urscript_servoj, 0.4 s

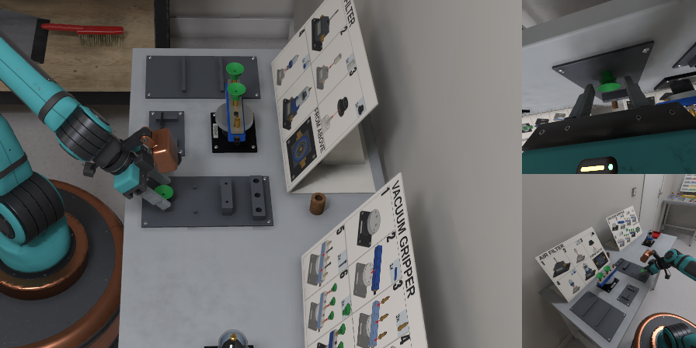R joints 46 -34 140 37 48 -61, 377 -183 34, 65 -3 -76, 6 100 1, 54. Camera 343 -1339 1370, 13 66 -74, 99 -12 7
servoj([0.8002, -0.5961, 2.4406, 0.6382, 0.8422, -1.0607])
rq_move(129)

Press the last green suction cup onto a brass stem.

servoj([0.8005, -0.5959, 2.4406, 0.6378, 0.8418, -1.0623])
rq_move(249)
